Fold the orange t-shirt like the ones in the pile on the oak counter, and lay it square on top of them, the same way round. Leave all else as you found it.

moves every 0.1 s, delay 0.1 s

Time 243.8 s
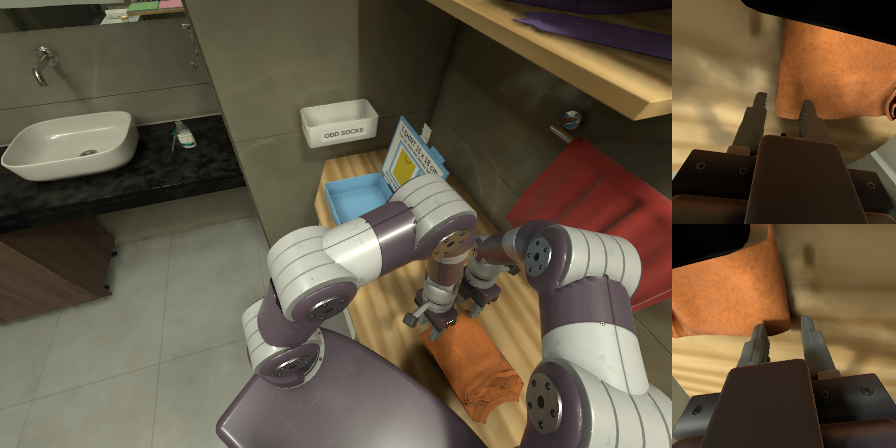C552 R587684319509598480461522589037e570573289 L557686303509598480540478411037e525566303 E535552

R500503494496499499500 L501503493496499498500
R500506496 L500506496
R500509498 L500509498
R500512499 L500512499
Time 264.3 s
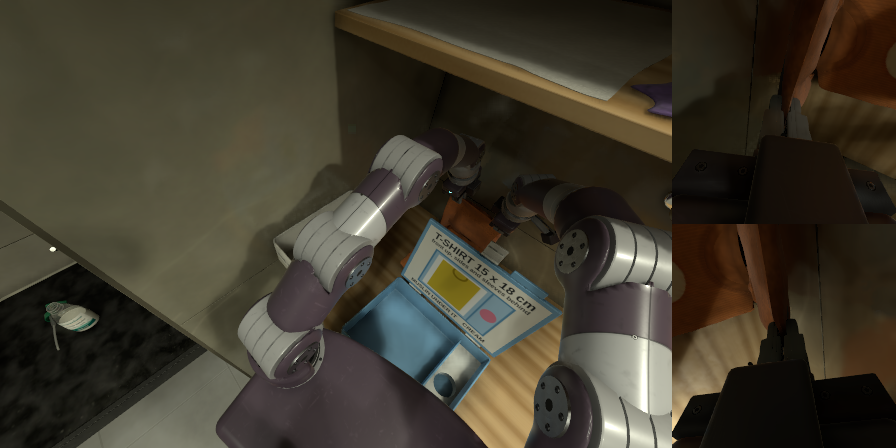C552 R608648361525592530570461560007e572564285 L586649386531592523430539440007e522569327 E535552

R486509485496499508500 L485510486494500506500
R486510484496499508500 L486510487494500506500
R486511485496499508500 L485511487493500505500
R486511485496500508500 L485512487493500505500
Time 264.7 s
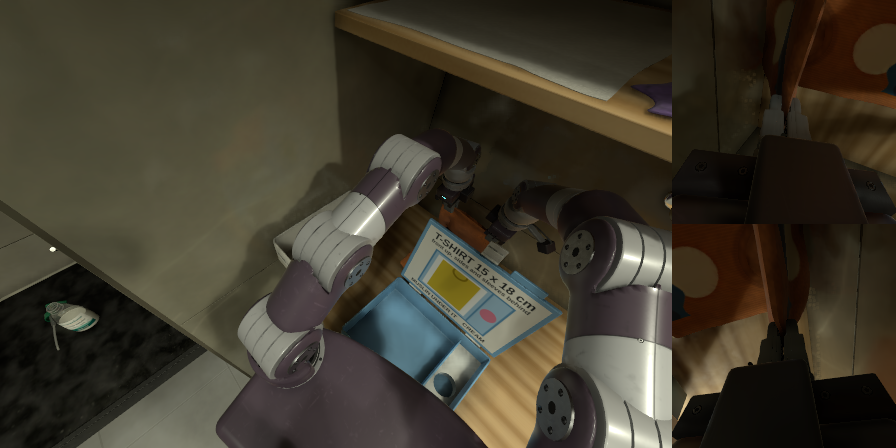C552 R602652355514596526573472563006e573563284 L580654380524596514427527437007e522569328 E535552

R486512485496500508500 L485512488494500506500
R487511486496499507500 L486512489494500506500
R490509488496499506500 L489510491496500504500
R493507491497500504500 L492507493497500503500
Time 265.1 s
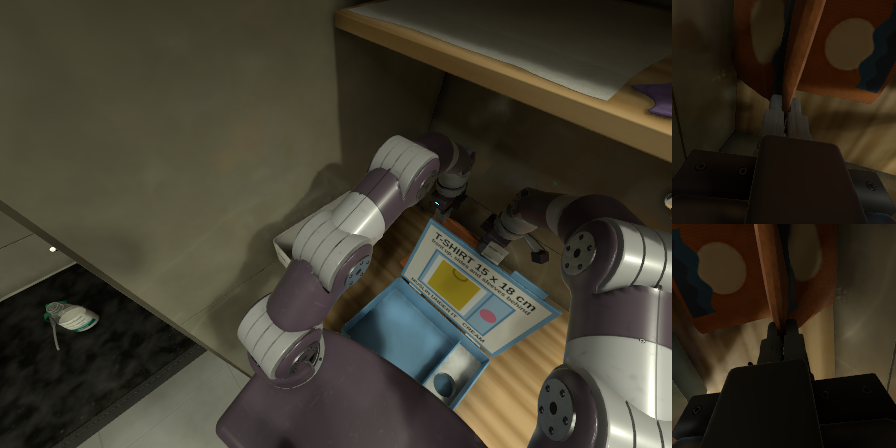C552 R597658351504598521574483565006e573564284 L575659376517598505426516435007e522570328 E535552

R496503494 L495503496
R498501496499500501500
hold
hold
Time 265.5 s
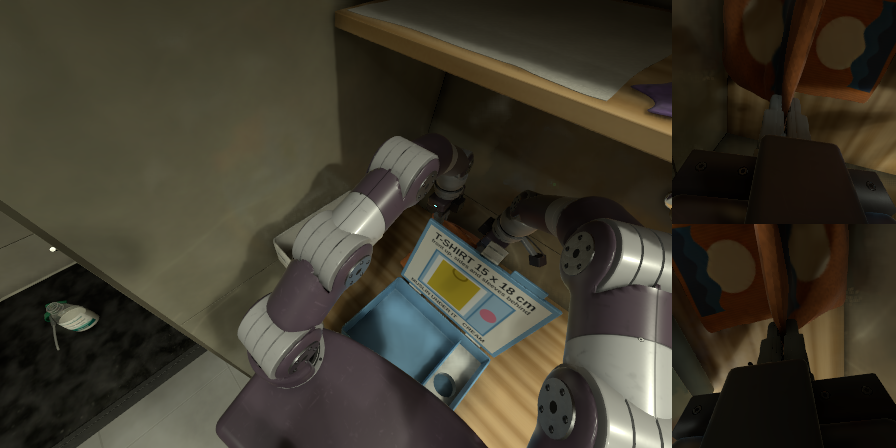C552 R595659349501598519575487565006e574564284 L574660374515599503425514435007e522570329 E535552

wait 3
L498500500
Re501499503 Le502500503
Re502496504 Le503497504
R500500498e503494505 L499501499e504495504
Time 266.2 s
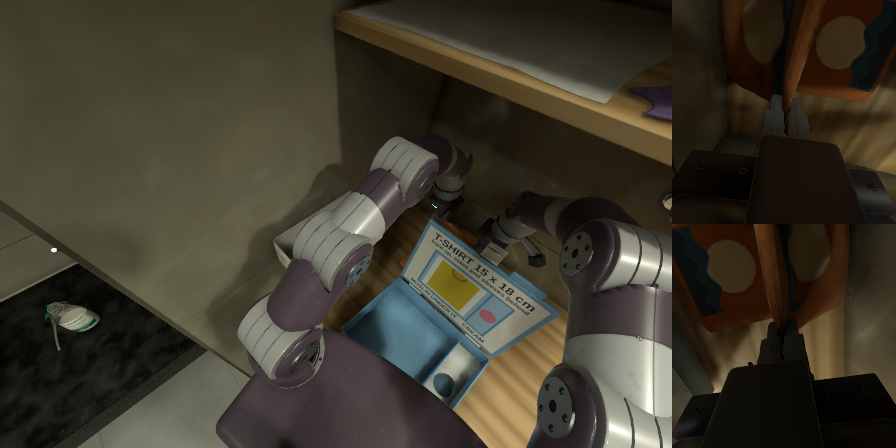C552 R595660349501598519575487565006e574566284 L574662374515599503425513435007e522571329 E535552

Re503494506 L499501499e504495505
R499500497e503493506 Le504494505
Re503493506 Le504494505
Re503494506 Le504495505
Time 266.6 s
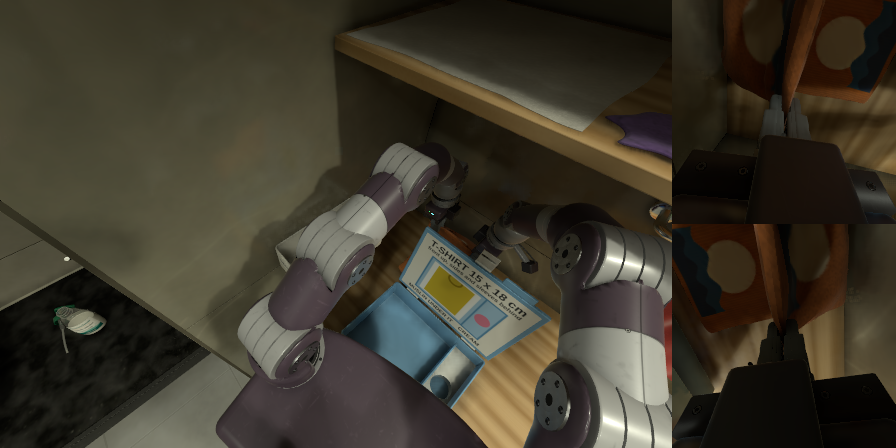C552 R595668349501598519575487565006e575570286 L574669374515599503425513435007e523575330 E535552

Re503495505 Le503496504
R500499497e502496504 L499499500e503497504
Re502497503 Le502498503
hold
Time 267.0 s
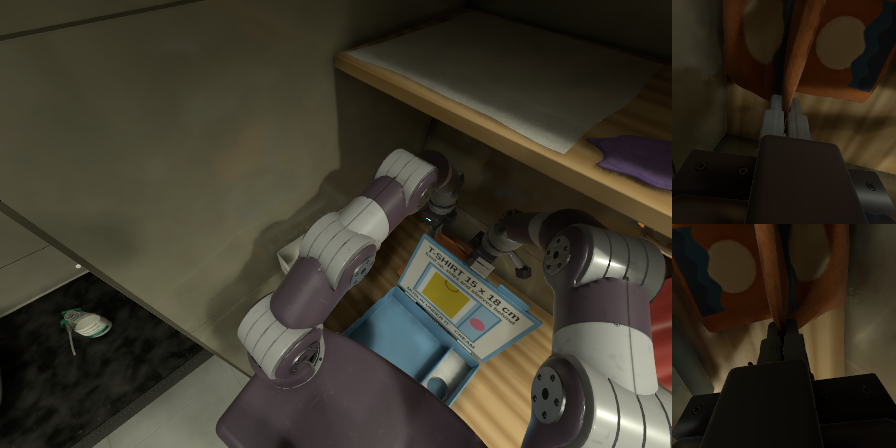C552 R595674349501598519575487565006e576573288 L574675374515599503425513435007e524579331 E535552

hold
hold
hold
R497502494499499502500 L495502498499500502500
R493505491498499504500 L491505496498500503500
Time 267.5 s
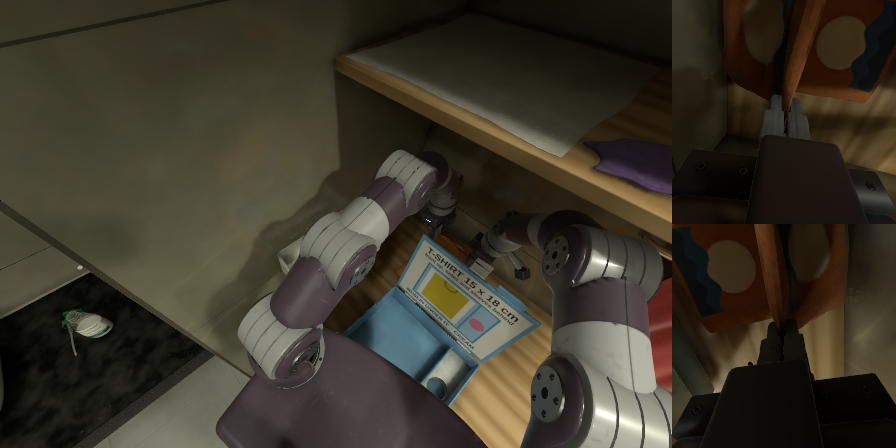C552 R595675349501598519575487565006e576573289 L574676374515599503425513435007e525579332 E535552

R490509488497500506500 L488509492496499505500
R488512486496500508500 L486512489495499506500
R487513485496500509500 L486514488495500507500
R486513484497500509500 L485514488495500507500
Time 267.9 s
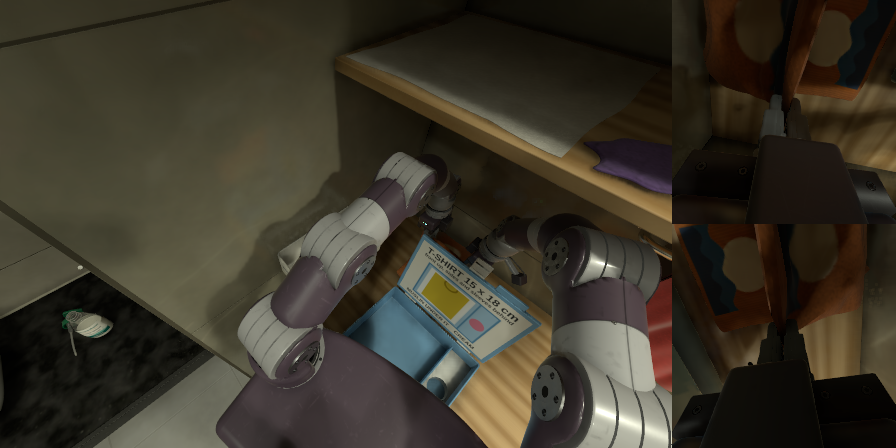C552 R592679346493598516575495565006e577575289 L570680371509600498425505434007e525581332 E535552

R486513484497500508500 L485514488495500507500
R486513484496500508500 L484514487495500507500
R486513484496500509500 L484513487495500507500
R486513484497500509500 L484513487495499507500
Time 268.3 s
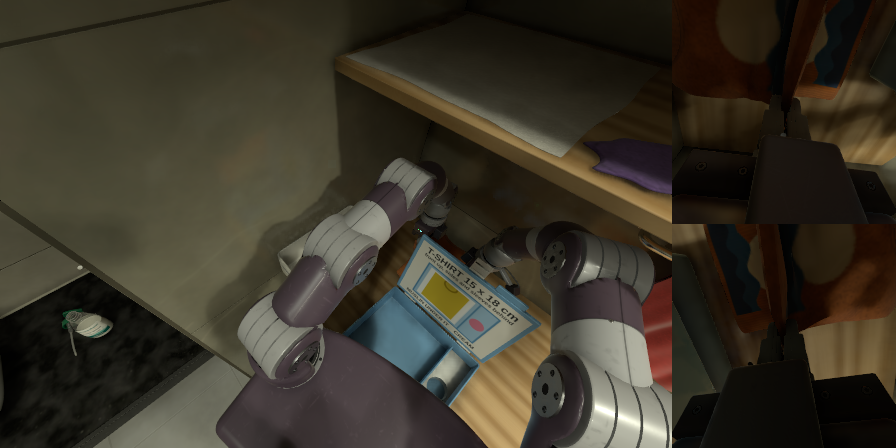C552 R586685341481597512576507565006e578578290 L564686366499600490424493435007e526584333 E535552

R486512484497500508500 L485513487495499507500
R486512484497500508500 L485513488496500507500
R489509486497500506500 L487510490497500505500
R492506489498500504500 L491506493498500504500
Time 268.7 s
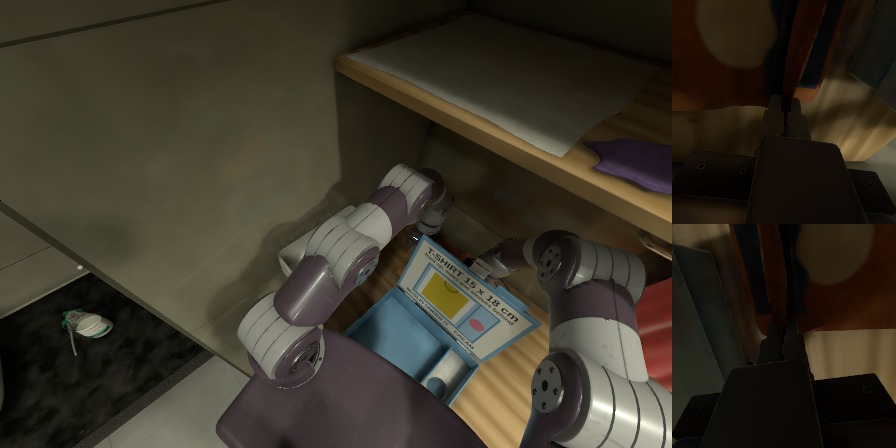C552 R580690336469595508574518565006e580582290 L558691361490598483426481436007e527588334 E535552

L494503496
hold
hold
hold
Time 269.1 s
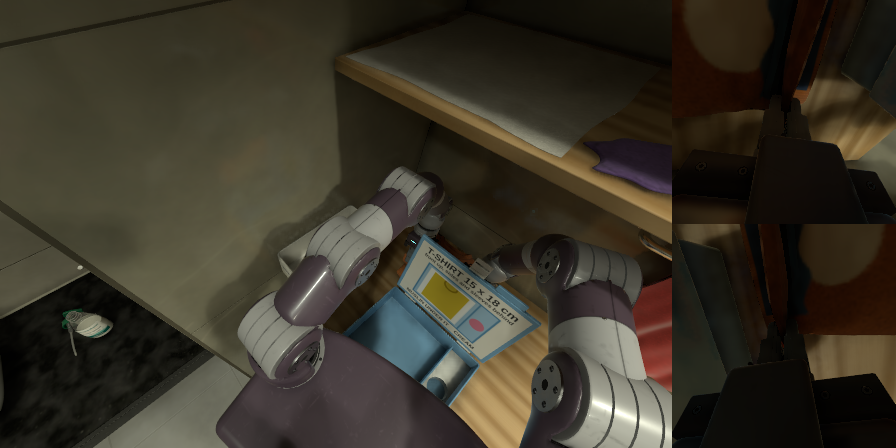C552 R578692334466594507574522564006e580583290 L556693359487597481426478436007e527589334 E535552

hold
R498501495499500501500 L496502498
R496503493500500502500 L495504496499500501500
R494506491500500503500 L493506494
R493507490500500503500 L491507493499500502500
R494506491500500502500 L492507494
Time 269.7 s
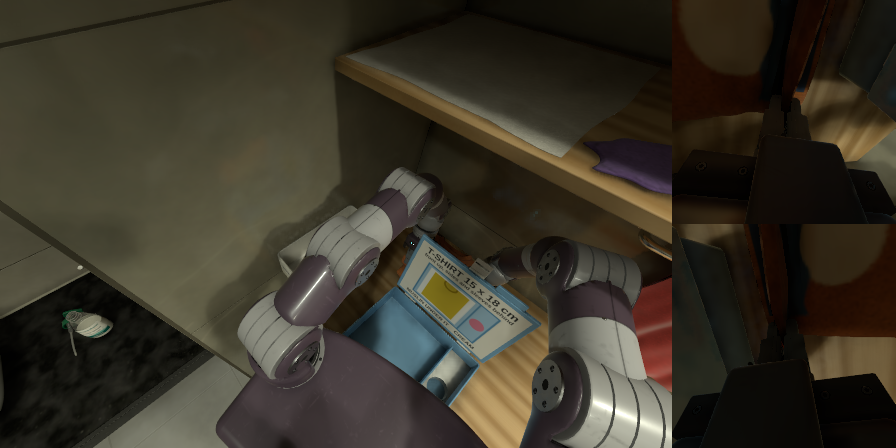C552 R577694332464593508573523564006e581584290 L555695358486597480426477437007e527590334 E535552

R495504492500500502500 L494505496
L495503497
hold
hold
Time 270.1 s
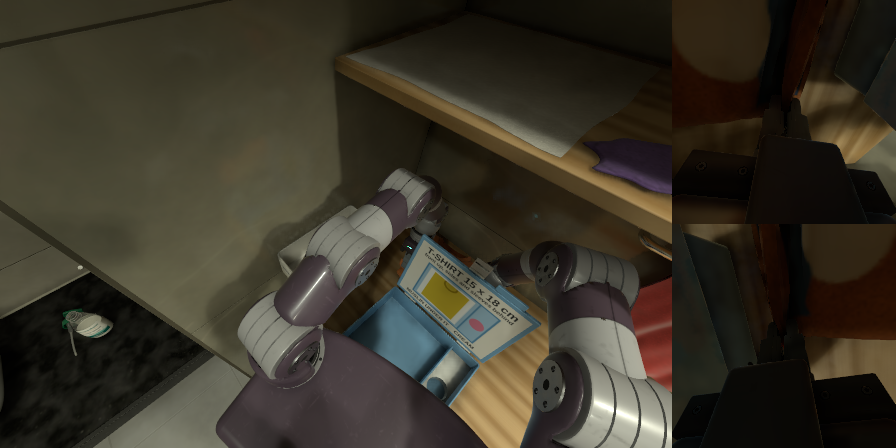C552 R575696331461592509573525564007e581586290 L553697356485597480426476437007e527590334 E535552

hold
R497499495500500500512 L496499498500499501512
R496497493500500501522 L494498497500499501522
R496495494 L494497496
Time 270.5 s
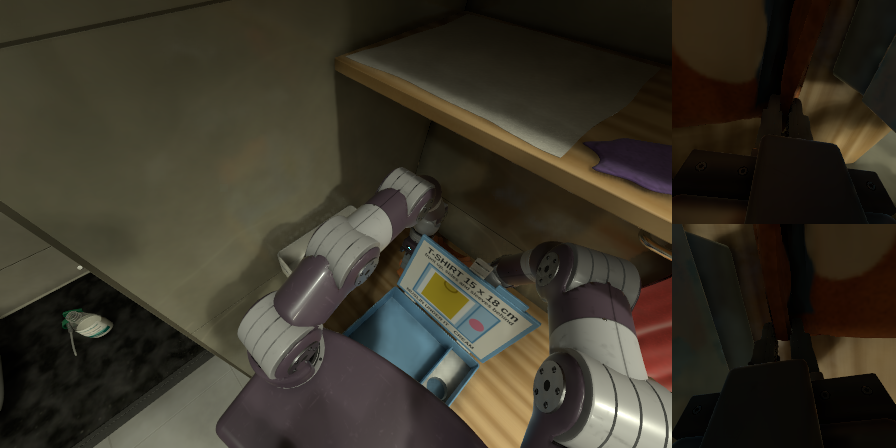C552 R574696330461592509573525564028e581585290 L552697356485597479427475436024e527590334 E535552

R497494496499500501509 L497495497500500501509
R498492498 L498492498
R500488500500500499510 L500488499500500500510
R501484501 L501483500500500499500
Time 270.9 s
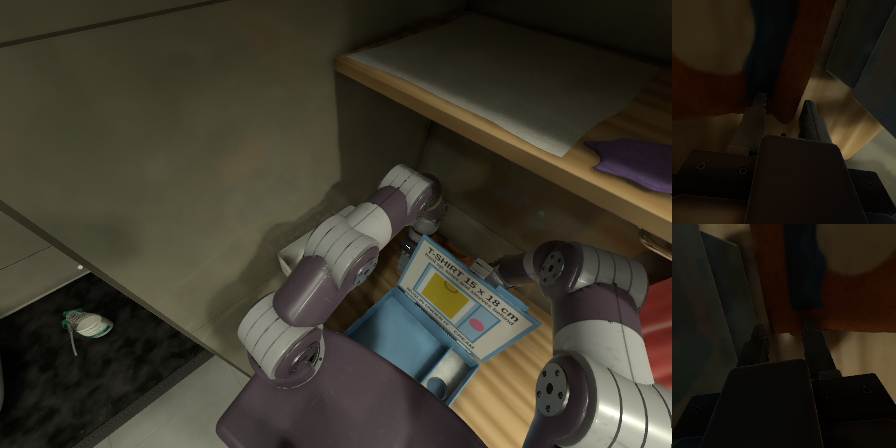C552 R574693329460591508573526563048e581583289 L551694355484597479427474436048e527588333 E535552

R503480502501499498507 L503479502501500498507
R506475505502499495500 L506475505503500497500
R508474507502499493500 L508474507504500496500
R505483505 L505483505503500497500
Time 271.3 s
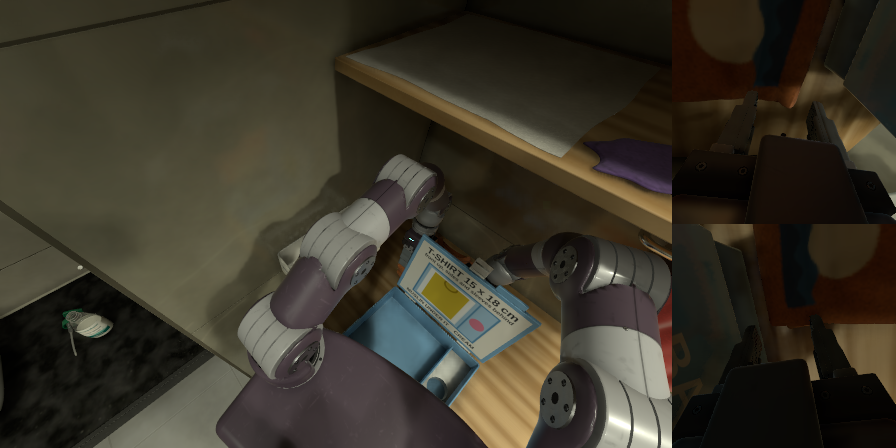C552 R576684331465593510574521564054e579576286 L553685357488598482426479436055e525581332 E535552

R502493502 L502493501
R500499500
hold
L499500499
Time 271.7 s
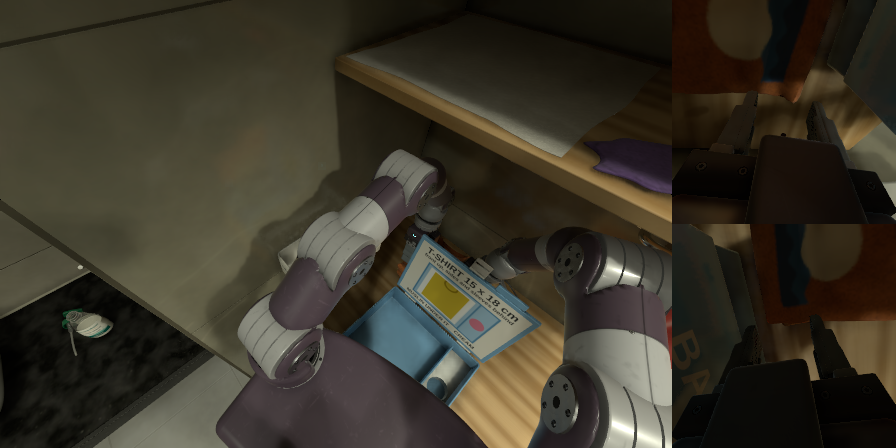C552 R577681332467594510574519565054e578573286 L555682358490598484426482435055e524578331 E535552

hold
L498499499
R499499499 L498499500
R499499499 L498500500
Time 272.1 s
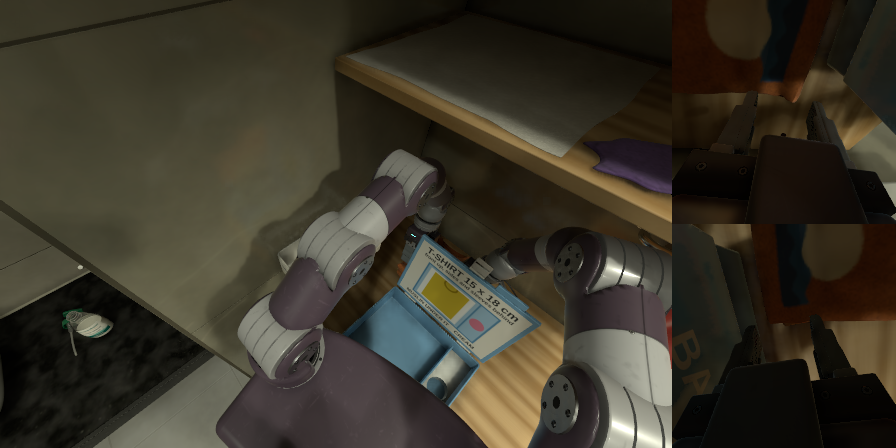C552 R577681332467594510574519565054e578573286 L554682358490598484426482435055e524578331 E535552

hold
R499499499
hold
R501499500501500499500 L501498500
R504498503501500498500 L504498503501500498500
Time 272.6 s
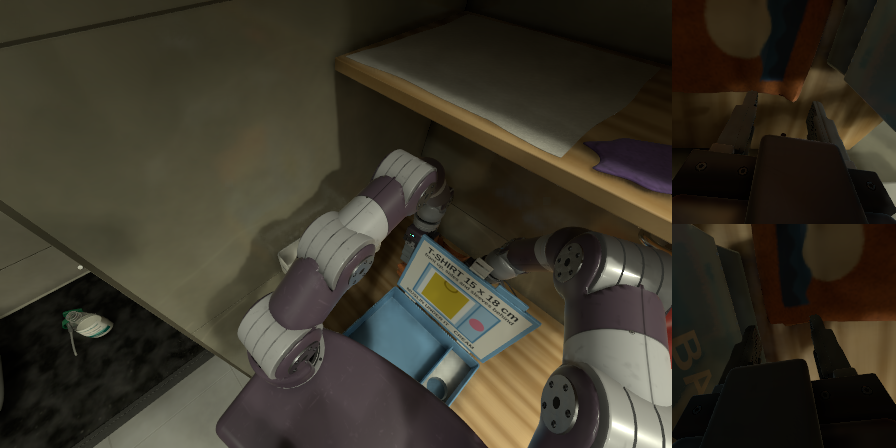C552 R577681332468594510574518565054e578573286 L554682358490598484426482435055e524578331 E535552

R508498507502500497500 L508498507503500496500
R512497511504500495500 L512497511505500495500
R515497513505500493500 L514496513505500495500
R515496514505500493500 L515496514505500494500
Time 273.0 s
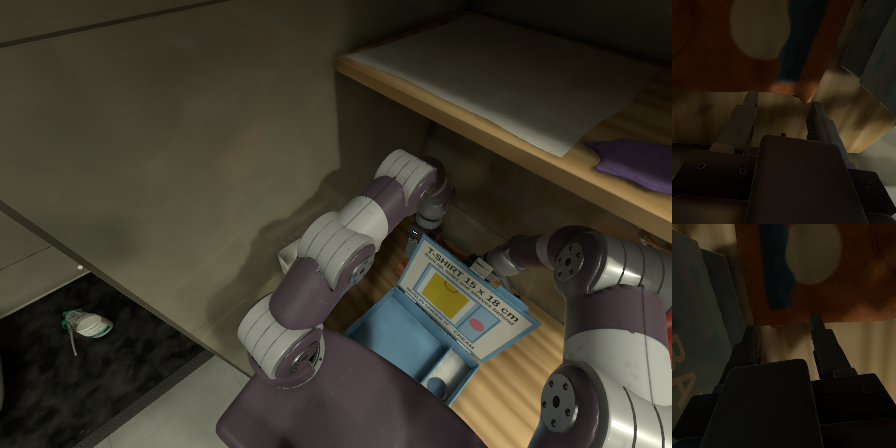C552 R581680336473595514575511565054e578573286 L558682362495599489425489435055e524578331 E535552

R513496512504500494500 L514496512505500495500
R510497509503500496500 L510497509504500496500
R506498505502500498500 L506498505
R502499502
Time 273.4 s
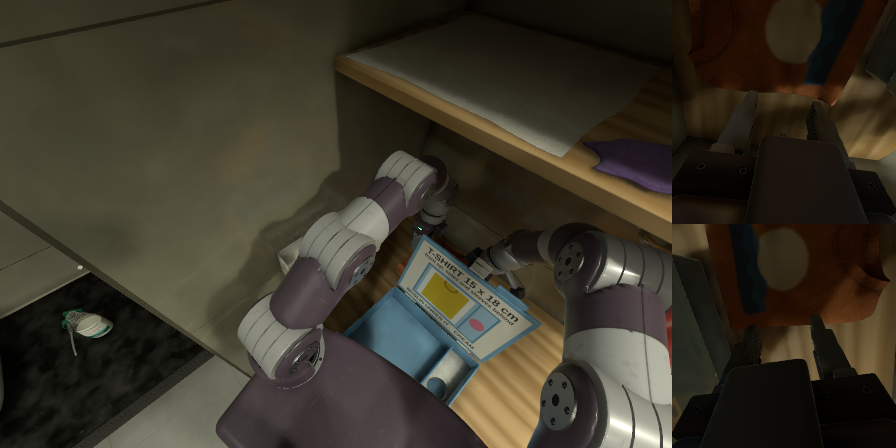C552 R586679341480596519575503566054e578573286 L564681367501600495425497434055e524579331 E535552

R499499500500500499500
hold
hold
L499498499
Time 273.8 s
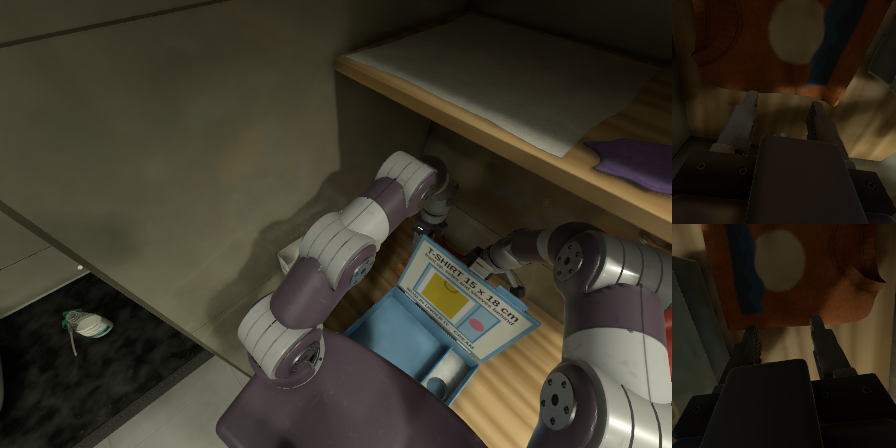C552 R586679341481596519575502566054e578573286 L564681367502600495425498434055e525579332 E535552

R500499499
Re500503498 Le498503499
Re499505496 Le497506498
Re498507495 Le497508497
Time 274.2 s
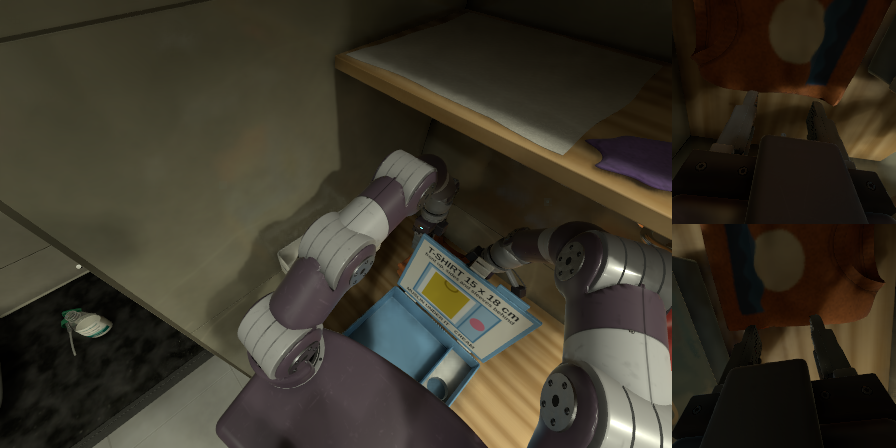C552 R586677341481596519575502566054e578572286 L564679367502600495425498434055e524578331 E535552

Re498507495 Le496508497
Re498508495 Le496509497
Re498508495 Le497509497
Re498508495 Le497508498
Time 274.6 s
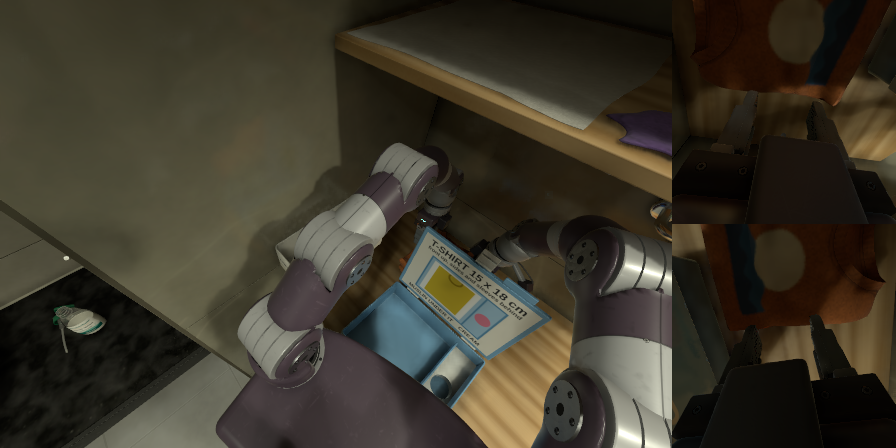C552 R586670341481596519575502566054e577567283 L564671367502600495425498434055e523573330 E535552

Re499507496 L499499499e497507498
R500500499e500506498 L499500499e498507499
Re500504500 Le499505500
hold
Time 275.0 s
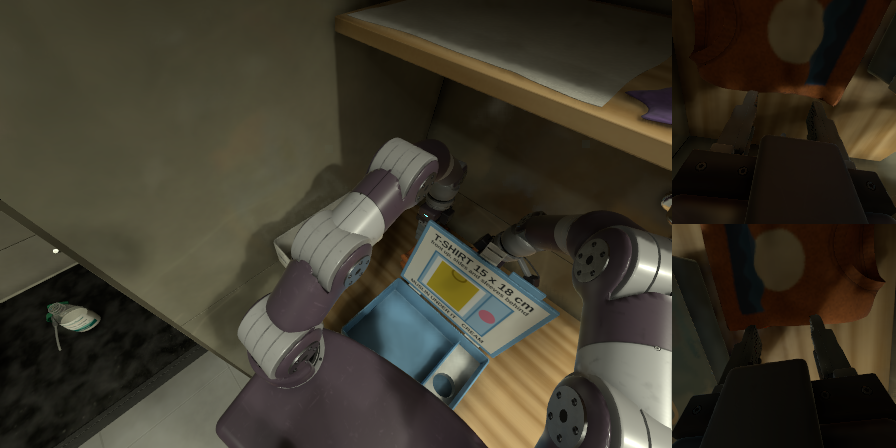C552 R587665341481596519575502566054e576564281 L564666367502600495425498434055e522571329 E535552

hold
hold
R502496503501500498505 L504495501502500498505
R506491508502500496510 L508489504504500496510
R510483511502500492500 L512482508505500494500
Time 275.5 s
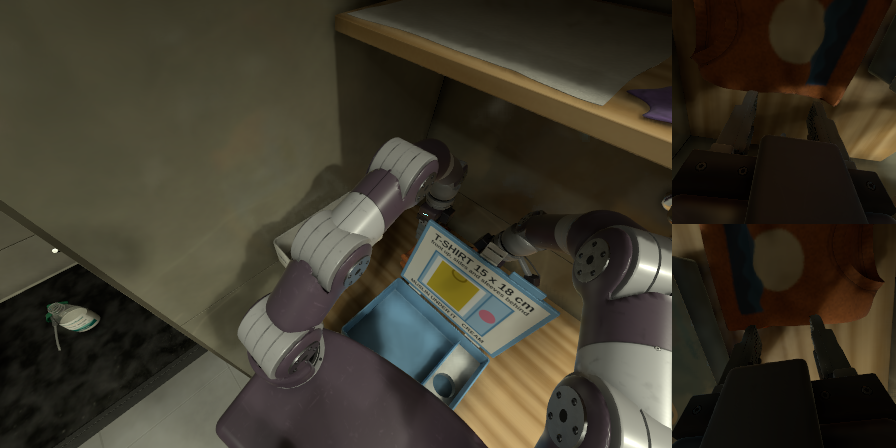C552 R587664341482596520575501566059e576564281 L565666368503600496425499434061e521570328 E535552

R513478513502501490505 L514478512507500493505
R515475515503501489500 L514475514508500493500
R515476515503501488505 L514475514508500493505
R515475515503501488500 L515474514508500493500
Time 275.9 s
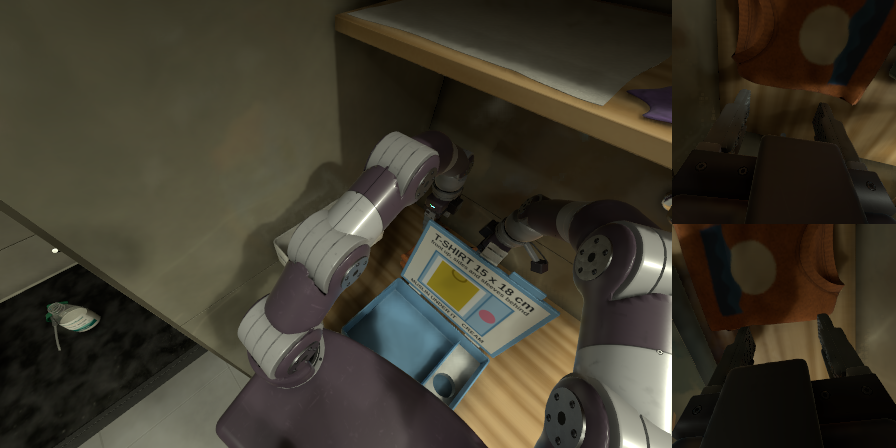C552 R592656347494597523575489565069e574561281 L570657373512599505425512435070e520566326 E535552

R515475515503501488505 L515475514508500493505
R515475515503501488500 L514475514508500493500
R514476514503501488505 L514474515508500492505
R515475514503502488500 L514474514508499492500
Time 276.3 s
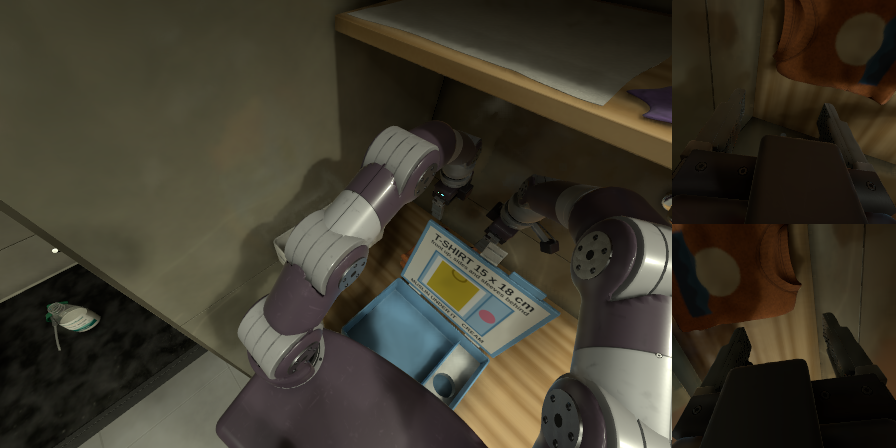C552 R599645354512596527573473563079e571559280 L577647379522596516427527437080e519563325 E535552

R514476513503502489505 L514476513508499493505
R511481511503501491500 L511481510506500495500
R508487508502501493500 L508486507504500496500
R504493503 L504492503
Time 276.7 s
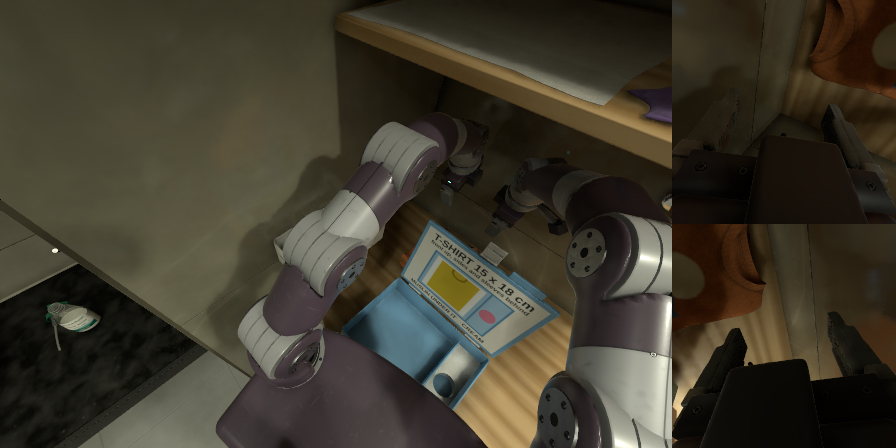C552 R605636360527591531569460560089e569558281 L583637385531591526431541440090e518561324 E535552

hold
L499499499
hold
hold
hold
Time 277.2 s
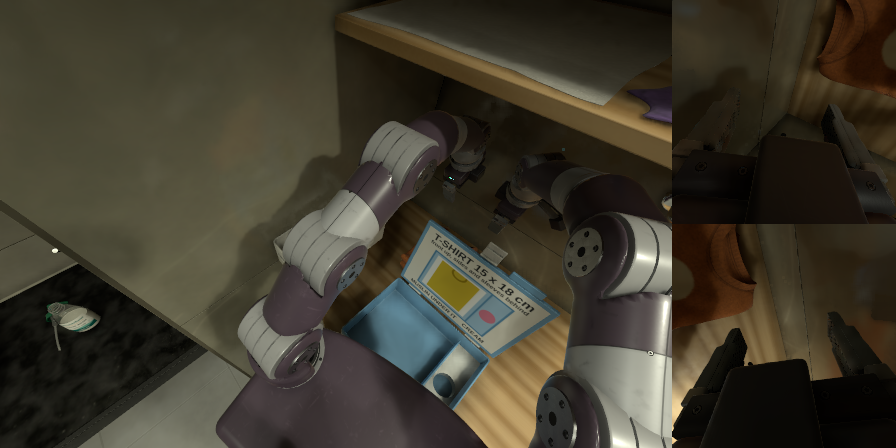C552 R606634361530590531568457559089e569558281 L584635386533590528432543441090e518561324 E535552

hold
R500500499
hold
hold
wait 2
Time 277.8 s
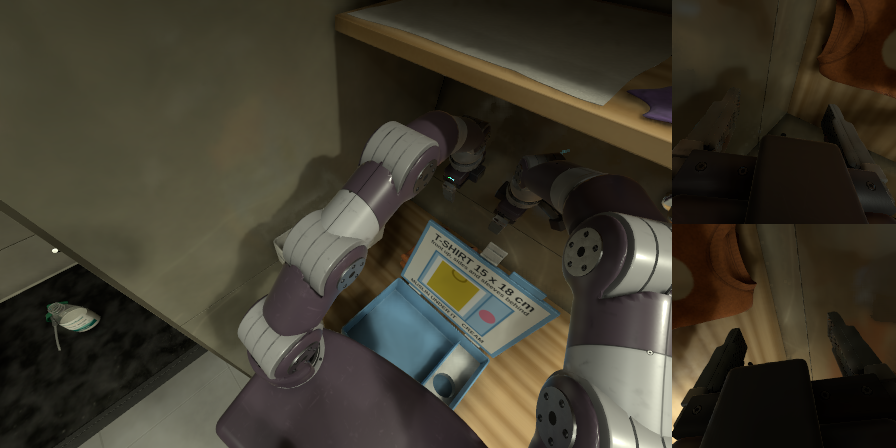C552 R606634361530590531568457559089e569558281 L584635386533590528432543441090e518561324 E535552

hold
hold
hold
hold
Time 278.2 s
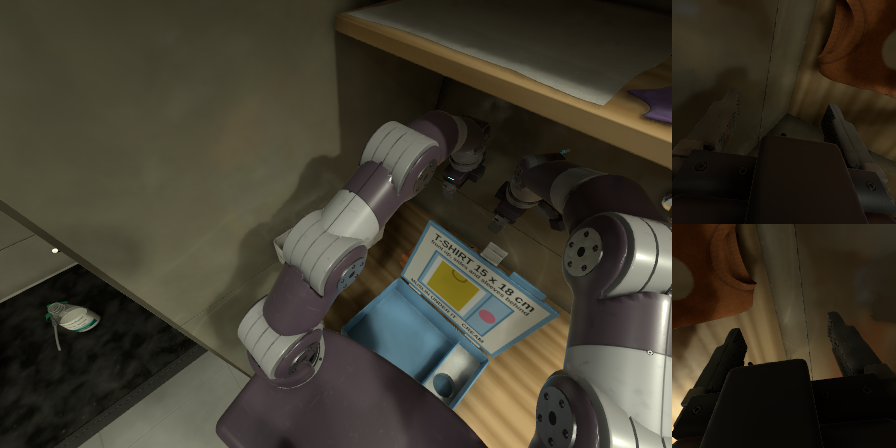C552 R606634361530590531568457559089e569558281 L584635386533590528432543441090e518561324 E535552

done
